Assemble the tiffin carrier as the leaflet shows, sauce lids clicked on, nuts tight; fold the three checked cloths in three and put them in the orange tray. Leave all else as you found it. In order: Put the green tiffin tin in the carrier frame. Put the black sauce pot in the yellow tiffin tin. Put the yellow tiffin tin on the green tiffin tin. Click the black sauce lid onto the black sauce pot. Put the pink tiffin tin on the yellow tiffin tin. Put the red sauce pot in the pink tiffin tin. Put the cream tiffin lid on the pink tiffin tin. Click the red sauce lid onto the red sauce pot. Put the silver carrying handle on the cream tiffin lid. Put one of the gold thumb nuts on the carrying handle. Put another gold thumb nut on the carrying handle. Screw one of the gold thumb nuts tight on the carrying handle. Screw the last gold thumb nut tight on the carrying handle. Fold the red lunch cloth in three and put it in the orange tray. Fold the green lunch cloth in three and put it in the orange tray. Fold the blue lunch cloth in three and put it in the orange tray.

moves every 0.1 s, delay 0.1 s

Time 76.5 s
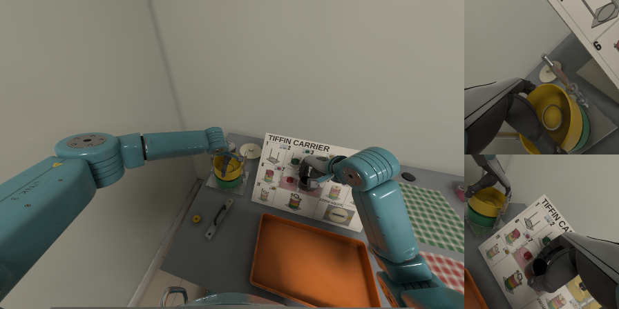C546 R559605325500600500500500600036t515519624i521571625m504570625e591603255 L495626362497600494473493404096t516524617i521390620m504391625e429557305 E500546

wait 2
L500500500
L500501500
L500502500
L501503500
L500503500
L500503500
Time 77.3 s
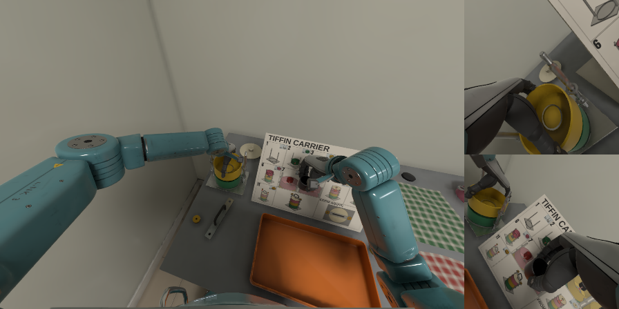C546 R559605325500600500500500600036t515519624i521571625m504570625e591603255 L495627362497600494473493404096t516524617i521390620m504391625e429558305 E500546

L500502500
L500502500
L500502500
L500503500
L500503500
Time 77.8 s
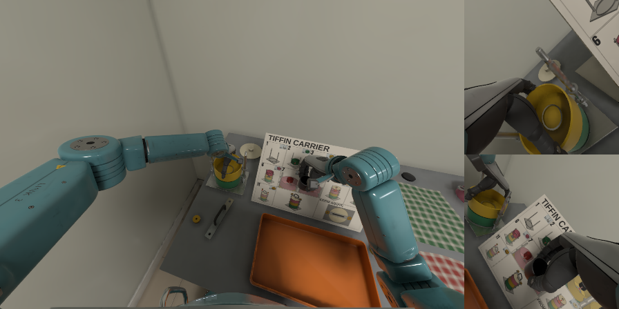C546 R559605325500600500500500600036t515519624i521571625m504570625e591603255 L495629362497600494473493404096t516524617i521390620m504391625e430559304 E500546

L500503500
L500503500
L500503500
L500503500
L500504499
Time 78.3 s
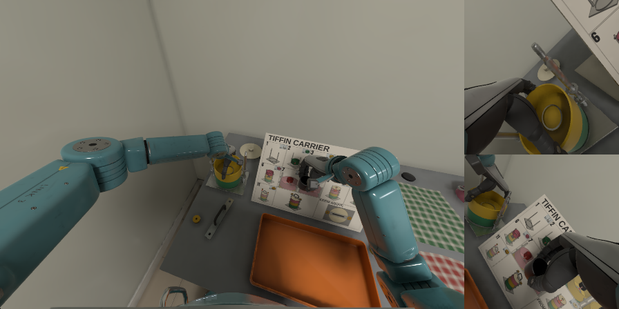C546 R561603325500600500500500600036t515519624i521571625m504570625e592602255 L497629363497600494473493404096t516524617i522390620m504391625e432558305 E500546

L500499500
hold
hold
hold
hold
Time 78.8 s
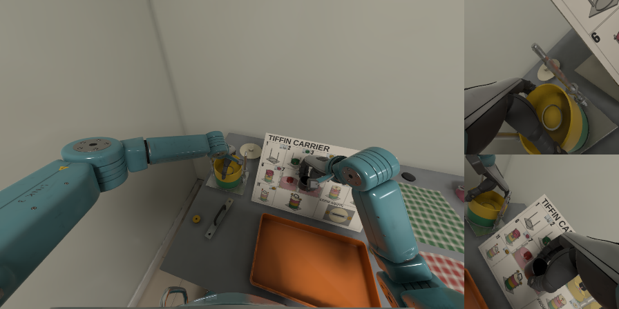C546 R559605325500600500500500600036t515519624i521571625m504570625e591603255 L495630362497600494473493404096t516524617i521390620m504391625e430560304 E500546

hold
Rt502517497i500490498m501494498 L499501500t499487505i499513504m501511502
Lt500498501i500502501m500502501
Lt500501500i500499500m500499500
Lt498501499i500499499m500499499
Lt500502498i500499499m500499498
Lt501502498i500499499m500498498
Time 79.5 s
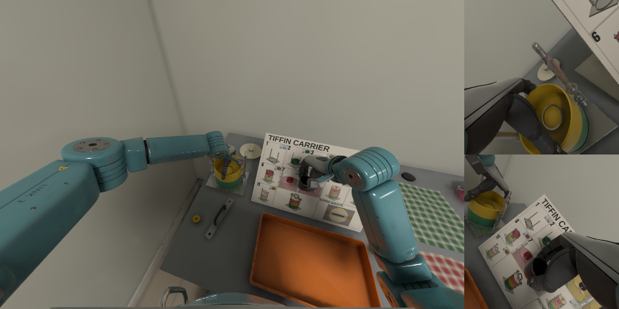C546 R561603325500600500500500600036t516519624i521571626m505570625e592602255 L497629363497600494473493404096t516527616i522386618m504388624e432558305 E500546

Lt500505495i499492494m500490493
Lt496509490i499486489m500487489
Lt498509490i499486489m500486488
Lt500505494i500491493m500490491
Lt501501499i500496498m500494495
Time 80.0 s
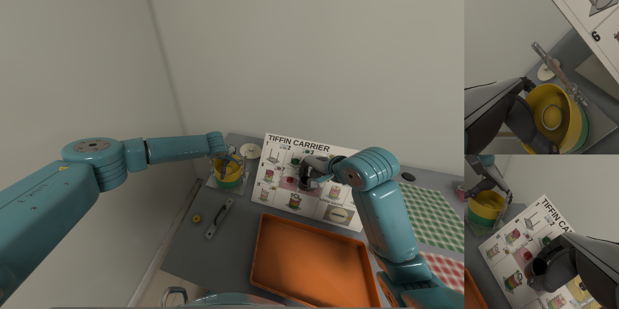C546 R561603325500600500500500600036t516519624i521571626m505570625e592602255 L497629363497600494473493404096t514536606i521372608m504374612e432558305 E500546

Li500499500
Lm500499499
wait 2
L500494500
L500488500
L500481500
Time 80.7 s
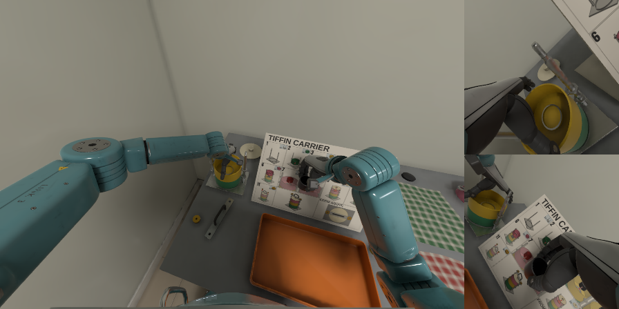C546 R561603325500600500500500600036t516519624i521571626m505570625e592602255 L497628363497600494473493404096t515537606i521370607m504370608e431557305 E500546

L501476500
L501473500
L500474500
L499479500
L500485500
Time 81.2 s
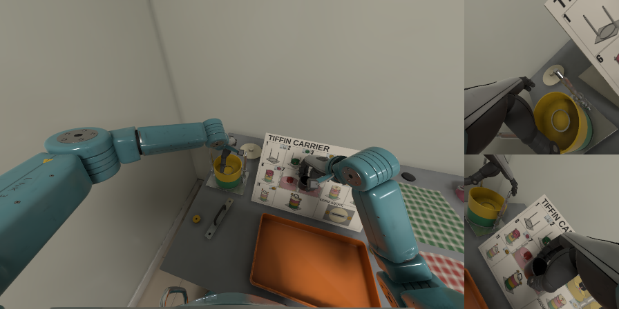C546 R561603325500600500500500600036t516519624i521571626m505570625e592602255 L497616363497600494473494404096t515537606i521370607m504370608e429552306 E500546

L500492500
hold
hold
hold
L500494500e500493501
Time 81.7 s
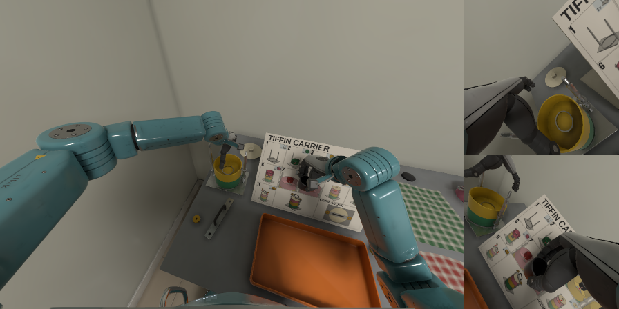C546 R561603325500600500500500600036t516519624i521571626m505570625e592602255 L497612363497600494473493404096t515537606i521370607m504370608e428550306 E500546

L500487500
L500477500
L500471500
L499463500
L496461498
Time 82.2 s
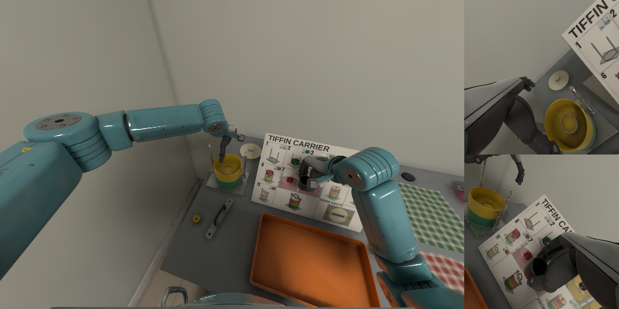C546 R561603325500600500500500600036t516519624i521571626m505570625e592602255 L497601363497600494473494404096t515537606i521370607m504370608e427545307 E500546

L485468492
L473480487501500500500e467487492
L464490483501501499500e459492488
L461497482501501499500e457497484
L460500481501501499500e458500481
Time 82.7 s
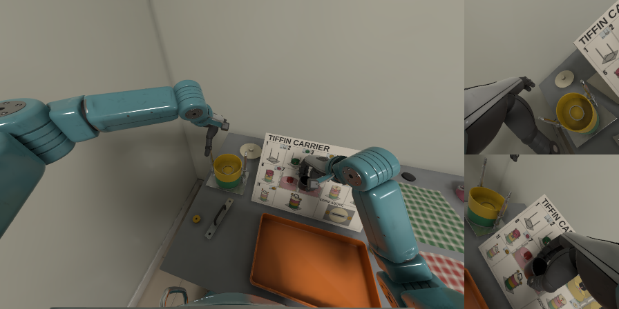C546 R559605325500600500500500600036t516519624i521571626m505570625e591603255 L483591357498600496472495404096t515537606i521370607m504370608e413539303 E500546

L461500481501501499500e459501478
L461500481501501499500e460501475
L461500481e462500473
L464501483501501500500e468500474
L470501485
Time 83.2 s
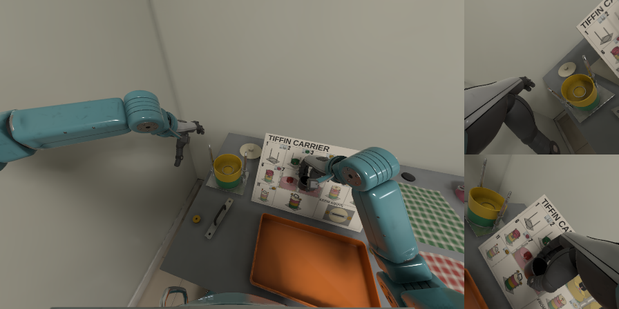C546 R561603325500600500500500600036t516519624i521571626m505570625e592602255 L464589347499600499470499405096t515537606i521370607m504370608e393538292 E500546

L477500489500500500500
L484500493500500499500
L492500497
L497500499
L500500500
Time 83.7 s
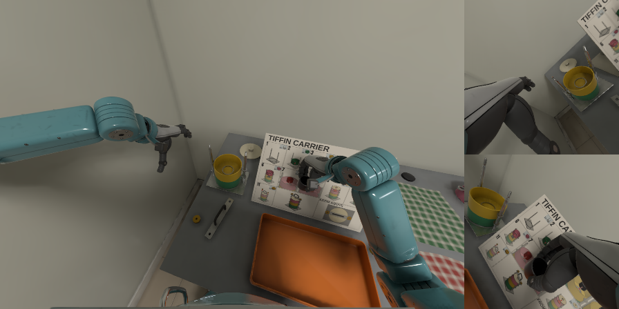C546 R561603325500600500500500600036t516519624i521571626m505570625e592602255 L455589343500600500470500405096t515537606i521370607m504370608e384538283 E500546

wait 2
R494499501
R488498502
R479498504t502517497m500494498
R473498506
R467497507
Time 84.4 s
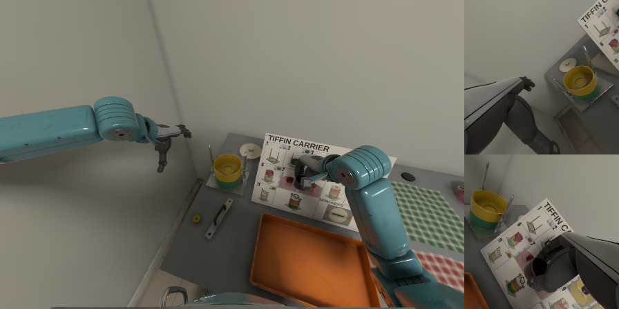C546 R556603326500600500500500600036t516519624i521571626m505570625e589602258 L455589343500600500470500405096t515537606i521370607m504370608e384538283 E500546

R463496507
R460495507
R460495508
R460496508e481492523
R461497508e489487526
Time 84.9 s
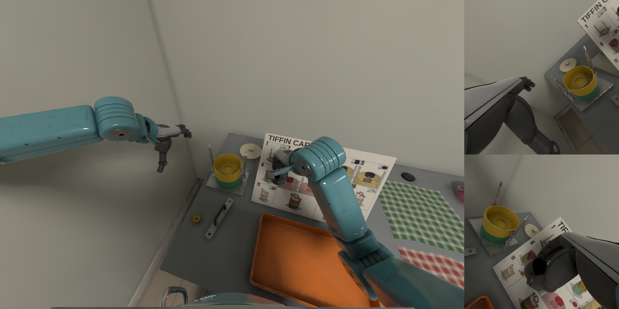C546 R537601330500600500500500600036t516519624i521571626m504570625e575601268 L455589343500600500470500405096t515537606i521370607m504370608e384538283 E500546

R462498510e491484527
R462498512e489482526
R462499513e488481526
R462501514e487480525
R463502515e486478523
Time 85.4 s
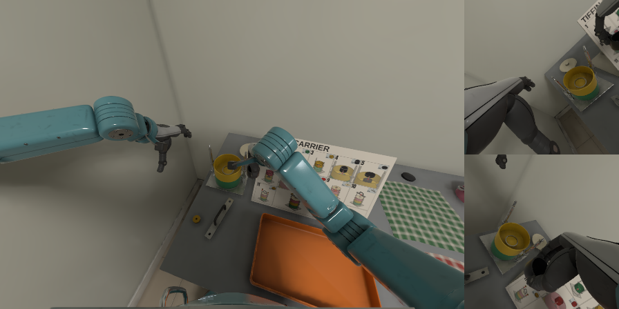C546 R516600335500600500500500600036t516519624i521571626m504570625e569593282 L455589343500600500470500405096t515537606i521370607m504370608e384538283 E500546

R463502516e485477522
R465503518e484476521
R469504522e482480517
R480507529e484485510
R491511534
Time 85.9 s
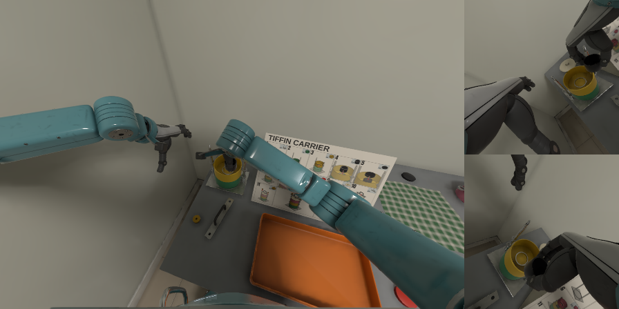C546 R498601345501600500501500600036t516519624i521571626m504570625e560580294 L455589343500600500470500405096t515537606i521370607m504370608e384538283 E500546

R499514536
R502517534
R503523524
R502526512
R501523504t500517496
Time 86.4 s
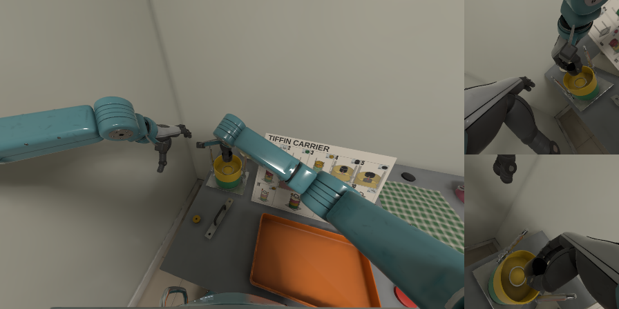C546 R496610362500600499500501600036t516519624i521571626m504570625e555577296 L455589343500600500470500405096t515537606i521370607m504370608e384538283 E500546

R500517501
R500509500
hold
hold
hold
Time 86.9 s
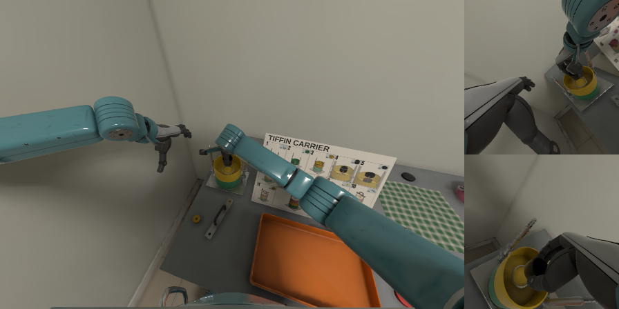C546 R496617363500600500500500600036t516519624i521571626m504570625e554579294 L455589343500600500470500405096t515537606i521370607m504370608e384538283 E500546

R501503500499500501500
R501505500498500502500
R500508500497500504500
R500510500497500505500
R500512500
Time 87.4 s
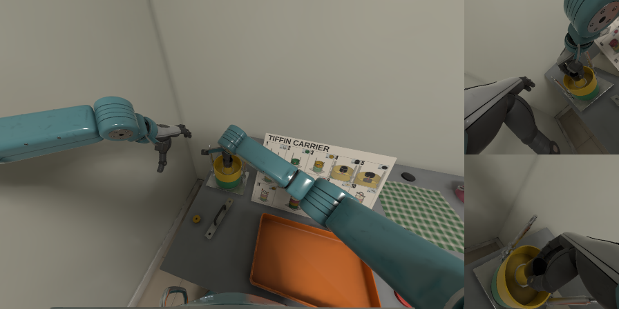C546 R496620362496600497500503600036t516519624i521571626m504570625e555580294 L455589343500600500470500405096t515537606i521370607m504370608e384538283 E500546

R500512500499500502500
R500512500
R500511500
R500509500
R500507500
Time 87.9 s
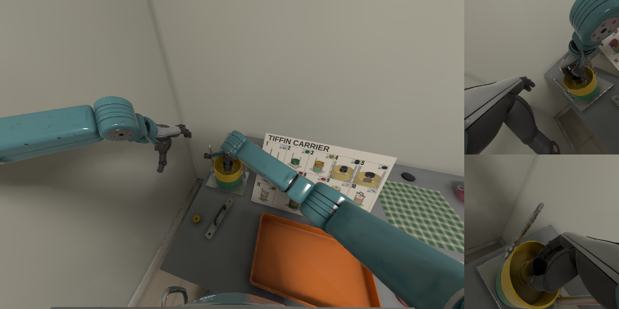C546 R496626362493600495500505600036t516519624i521571626m504570625e555582292 L455589343500600500470500405096t515537606i521370607m504370608e384538283 E500546

hold
hold
hold
Rt499516497
R500501500
hold
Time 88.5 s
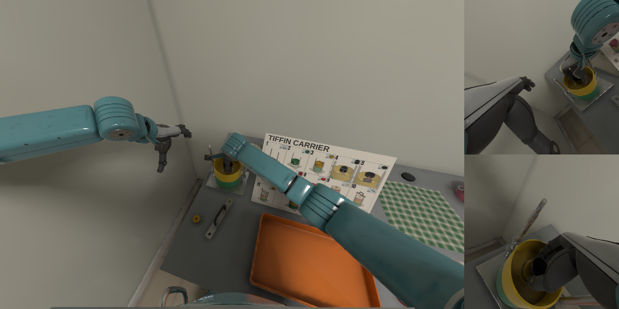C546 R496627362493600495500505600036t516519624i521571626m504570625e555583292 L455589343500600500470500405096t515537606i521370607m504370608e384538283 E500546

R499502501
R499502501
R500502501
R500503500
R500503500t502517497
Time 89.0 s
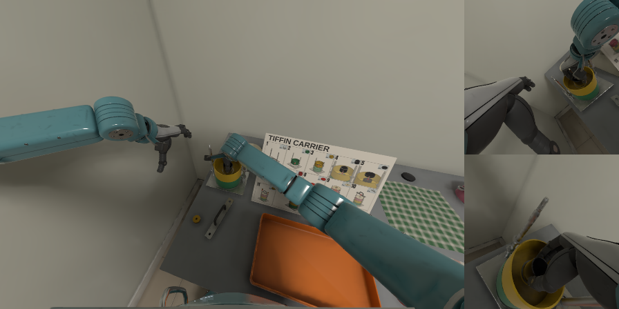C546 R496628363493600495500505600036t515519624i521571626m504570625e554583292 L455589343500600500470500405096t515537606i521370607m504370608e384538283 E500546

R500503500
R500503500
R500503500
R500502500
R501502500
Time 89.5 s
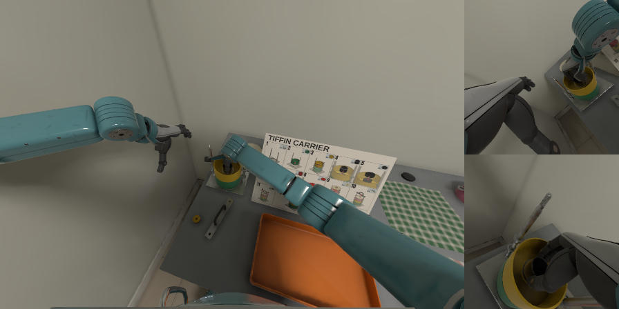C546 R496630363493600495500505600036t515519624i521571626m504570625e554583291 L455589343500600500470500405096t515537606i521370607m504370608e384538283 E500546

R501503500
R501503500
R500503500
R500503500
R500503500 L500500500
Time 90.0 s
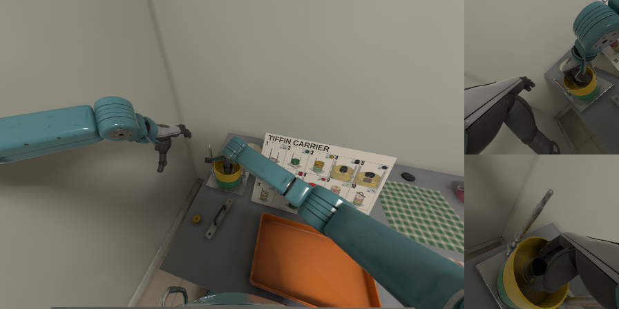C546 R496631363493600495500505600036t516519624i521571626m504570625e554583291 L455589343500600500470500405096t515537606i521370607m504370608e384538283 E500546

R500500500
hold
hold
hold
hold
hold
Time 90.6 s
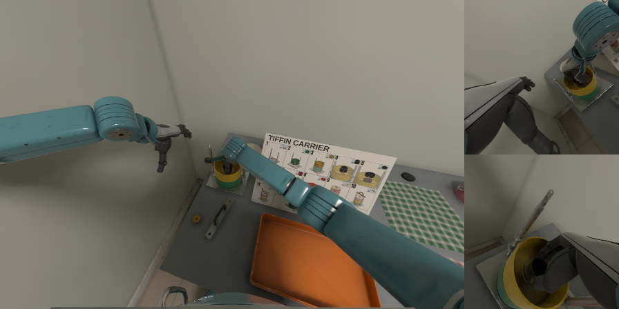C546 R496631363493600495500505600036t516519624i521571626m504570625e554583291 L455589343500600500470500405096t515537606i521370607m504370608e384538283 E500546

Rt500509499i499495499m500497499
Rt500501500i500500501m500499500
Rt500499500i500501500m500501500
Rt500499500i500502500m500502500
Rt500498500i500502499m500503500
Rt500498500i500503500m500503500
Rt500492500i500509500m500511500
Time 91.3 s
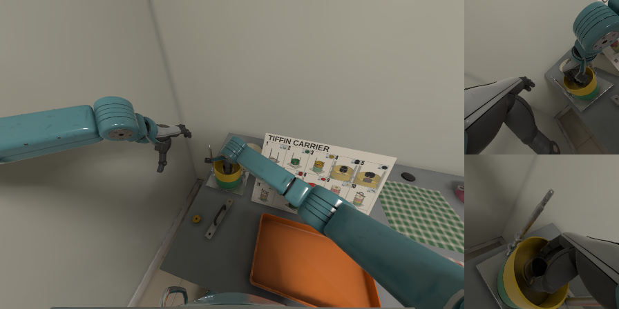C546 R496631363493600495500505600041t515516625i521573626m504572625e554583291 L455589343500600500470500405096t515537606i521370607m504370608e384538283 E500546

Rt500494500i500509500m500513500
Rt500496500m500514500
Rm500513500
Rm500511500
hold
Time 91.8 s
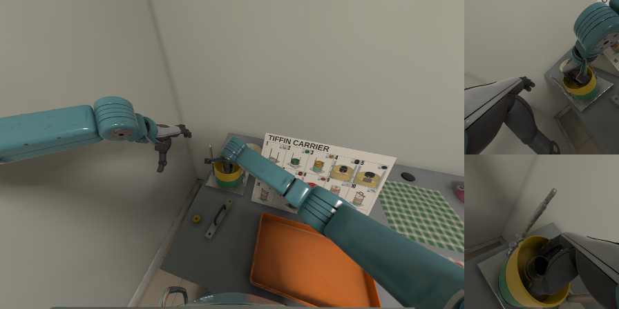C546 R496631362493600495500505600057t515510625i521583626m504582625e554584291 L455589343500600500470500405096t515537606i521370607m504370608e384538283 E500546

Rt500501500
hold
Rm500503500
hold
Rm500501500
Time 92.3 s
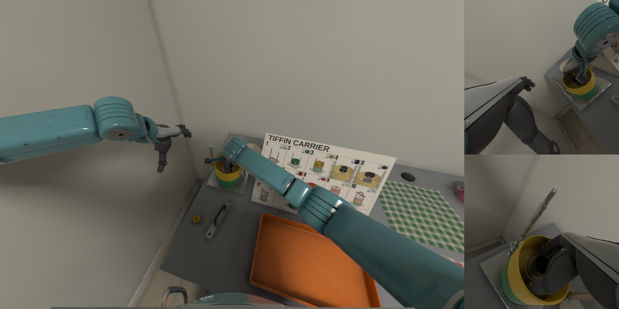C546 R496631362493600495500505600059t515511625i521583626m504587625e554584291 L455589343500600500470500405096t515537606i521370607m504370608e384538283 E500546

Rm500500499
Rm500499500
Rm500499500
Rm500499500
R500499500m500498500
R500495500500499499500
R500489500501499498500m500498500
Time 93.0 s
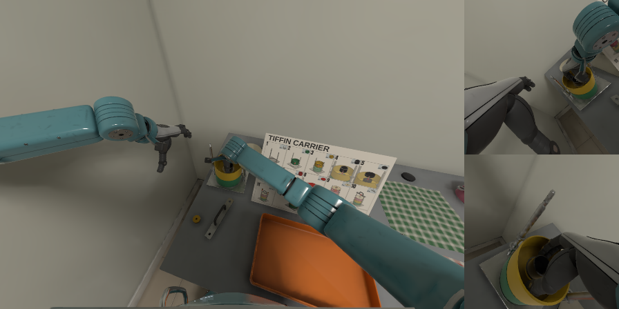C546 R496630363493600495500505600058t515511625i521583626m504585625e554583291 L455589343500600500470500405096t515537606i521370607m504370608e384538283 E500546

R500482500502500498500
R500477500502500497500
R500475500502500497500m500499500
R499475500502500497500
R499480500501500497500
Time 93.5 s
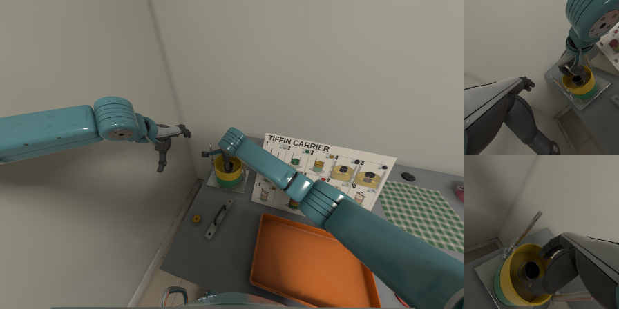C546 R496620363498600499500501600057t515511625i521583626m504583625e554581293 L455589343500600500470500405096t515537606i521370607m504370608e384538283 E500546

R499485500501500498500
R500492500
hold
R500500500
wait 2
R500494499t500494500i500506500m500506500
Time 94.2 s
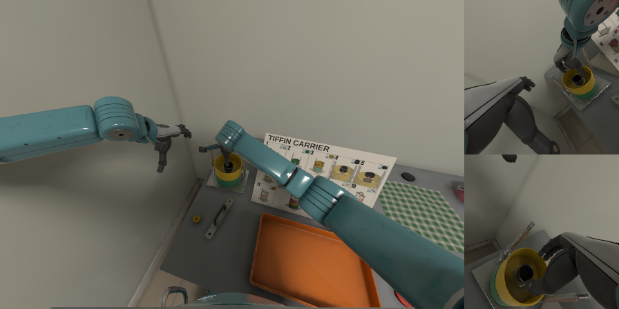C546 R496614363500600500500500600057t515511625i521583626m504583625e554579295 L455589343500600500470500405096t515537606i521370607m504370608e384538283 E500546

R500486497t500488500i500511500m500511500
R501477493t500484500i500514500m500516500
R500474486t500483499i500513500m500517500
R499478473t500487498i500510499m500513500e507501500
R499485462i500508498e509507496
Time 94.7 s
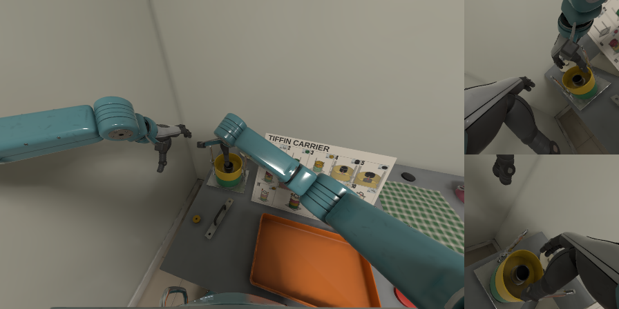C546 R496605358500600500500500600093t515492624i521600626m504602625e556578295 L455589343500600500470500405096t515537606i521370607m504370608e384538283 E500546

R503491457e512511493
R509494457e521505497
R522497465e536495502
R535499473e547489503
R542501478e548493497
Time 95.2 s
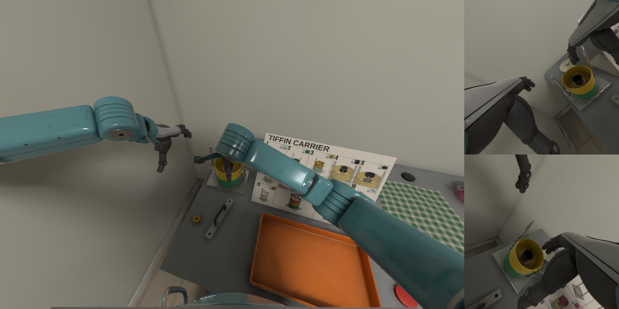C546 R500601340500600501500499600096t515488623i521606624m504606625e565580294 L455589343500600500470500405096t515537606i521370607m504370608e384538283 E500546

R543502479e545500489
R543502480
R543501481
R543501481
R543501481
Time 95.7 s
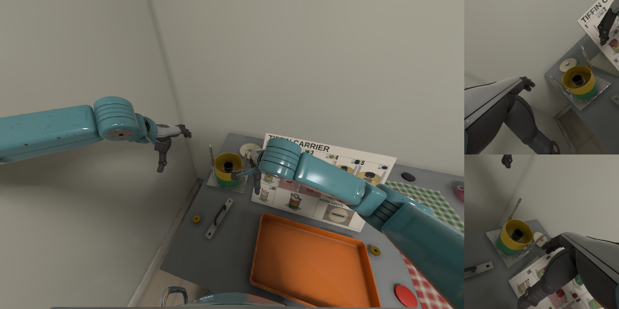C546 R522601328500600501500499600096t515488623i521606624m504606625e589579288 L455589343500600500470500405096t515537606i521370607m504370608e384538283 E500546

R542501480
R541501481e542488471
R538501483
R533501485
R525501489
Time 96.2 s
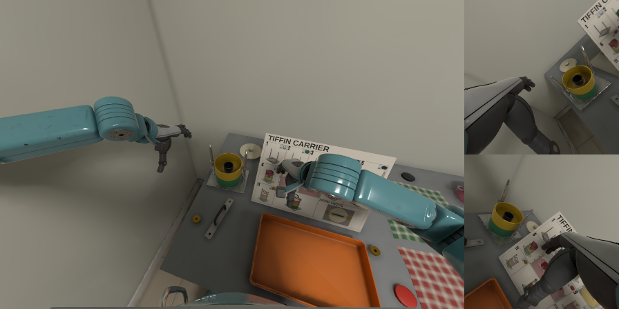C546 R544602319500600501500499600096t515488623i521606624m504606625e611575273 L455589343500600500470500405096t515537606i521370607m504370608e384538283 E500546

R517500492
R509500496
hold
hold
hold
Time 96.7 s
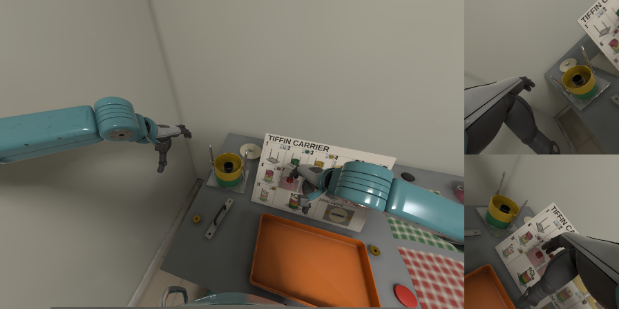C546 R552602315500600500500500600096t515488623i521606624m504606625e619571265 L455590343500600500470500405096t515537606i521370607m504370608e384538283 E500546

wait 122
B500499500
B499496500
B497490500
B495483500
B494477500
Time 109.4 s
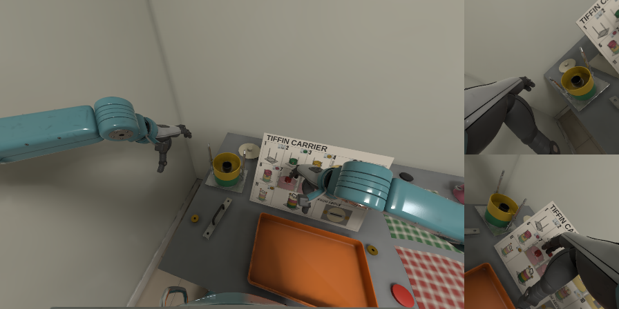C546 R553602314500600500500500600096t515488623i521606624m504606625e620571265 L456590343500600500470500405096t515537606i521370607m504370608e384538282 E500546

B492472500
B490466500
B489461500
B488456500
B487452500
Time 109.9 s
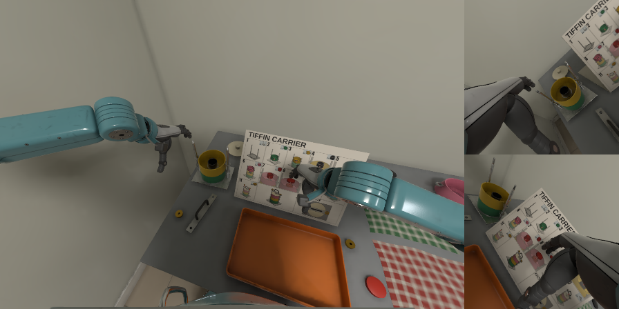C546 R555605311500600500500500600096t515488623i521606624m504606625e622575261 L458593339500600500469500405096t515537606i521370607m504370608e387542279 E500546

B486448500
B484444500
B483440500
B483437500
B482435500
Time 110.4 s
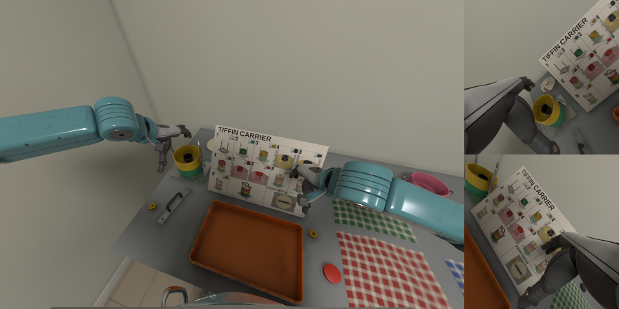C546 R560607312500600500499500600096t515488623i521606624m504606625e627576263 L463594340500600500470500405096t515537606i521370607m504370608e392543280 E500546

B481434500
B481432500
B481431500
B481431500
B481431500
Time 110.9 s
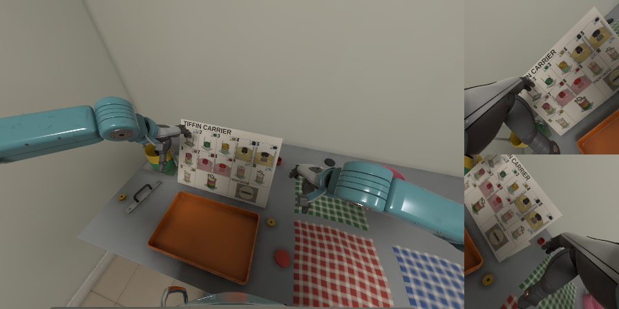C546 R559605310500600500499500600096t515488623i521606624m504606625e627574261 L462593337500600500470500404096t515537606i521370607m504370608e391541276 E500546

B481432500
B481433500
B482435500
B483437500
B483440500
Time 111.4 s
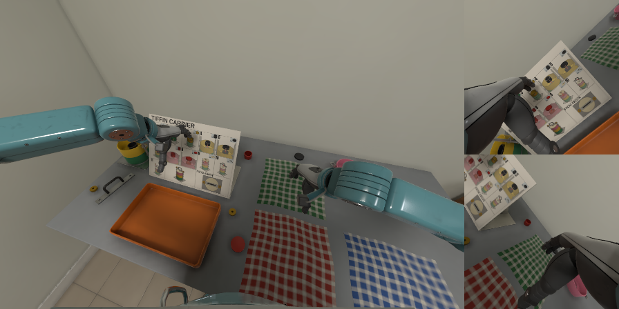C546 R558606309500600500500500600096t515488623i521606624m504606625e625575260 L461593338500600500469500405096t515537606i521370607m504370608e389542278 E500546

B484444500
B485448500
B487451500
B488455500
B489461500
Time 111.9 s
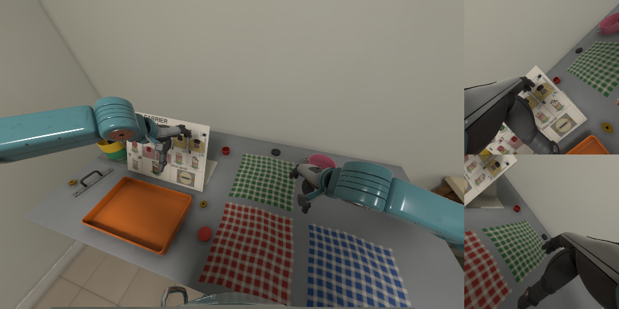C545 R557609313500600500500500600096t515488623i521606624m504606625e624578263 L460596341500600500470500405096t515537606i521370607m504370608e389545281 E500546

B490466500
B492471500
B494477500
B495483500
B497489500
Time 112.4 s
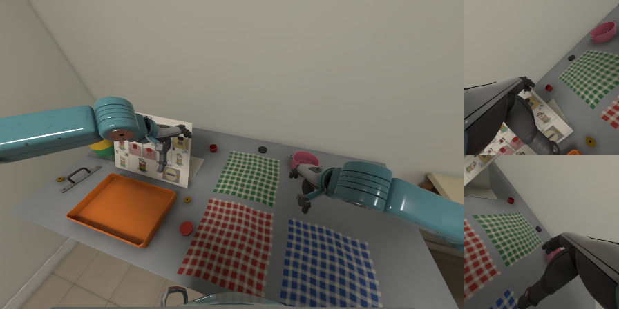C546 R553607313500600500499500600096t515488623i521606624m504606625e620576264 L455595340500600500470500404096t515537606i521370607m504370608e384543280 E500546

B499495500
B500499496
B500500489
B500500480
B500500470
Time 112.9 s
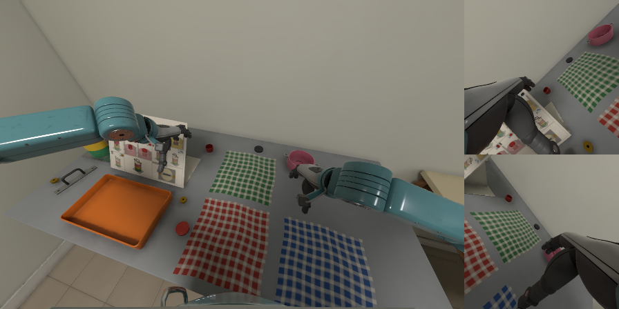C545 R552604313500600500500500600096t515488623i521606624m504606625e619573264 L455591341500600500469500405096t515537606i521370607m504370608e383540280 E500546

B500500461
B500499453
B500499446
B500500439
B500500433
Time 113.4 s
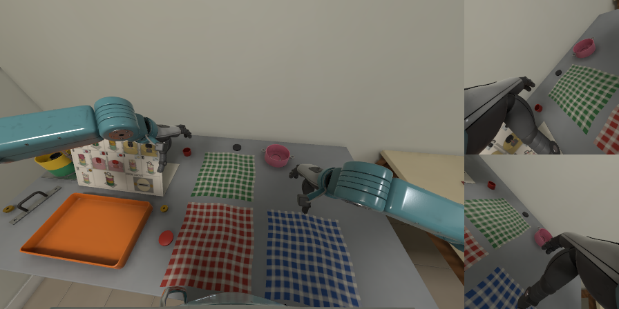C546 R555607311500600500502500600096t515488623i521606624m504606625e620576263 L458595342500600500468500405096t515537606i521370607m504370608e384543280 E500546

B500500428
B500500424
B500500422
B500500421
B500500421
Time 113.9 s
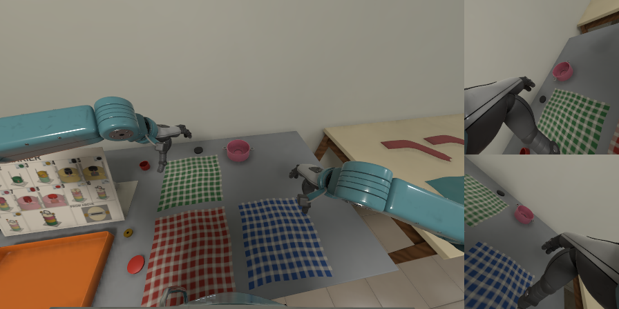C546 R555602306500600500506500600096t515488623i521606624m504606625e620571253 L460590340500600500464500407096t515537606i521370607m504370608e386538284 E500546

B500500422
B500500424
B500500428
B500500433
B500500438
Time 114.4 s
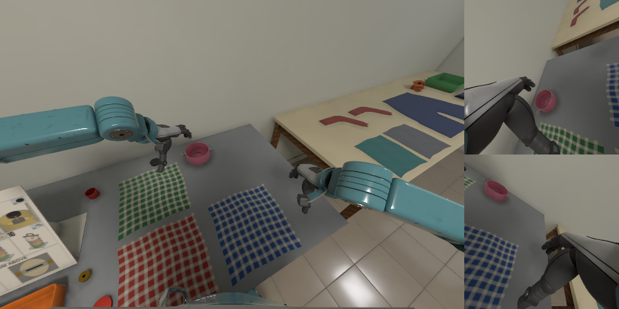C546 R555605311500600500503500600096t515488623i521606624m504606625e620575259 L459593343500600500466500406096t515537606i521370607m504370608e386542285 E500546

B500500444
B500500452
B500500460
B500500469
B500500478
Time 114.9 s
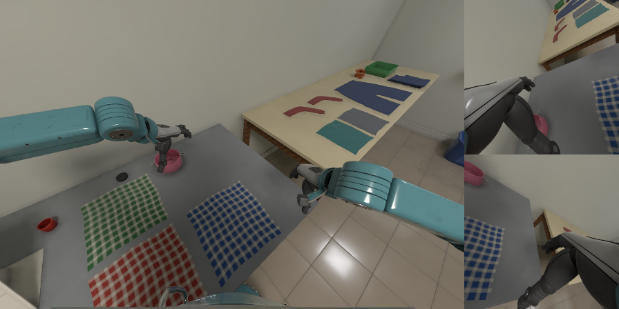C546 R553606313500600500501500600096t515488623i521606624m504606625e619575264 L456593342500600500469500405096t515537606i521370607m504370608e384542281 E500546

B500500488
hold
hold
B500500500
hold
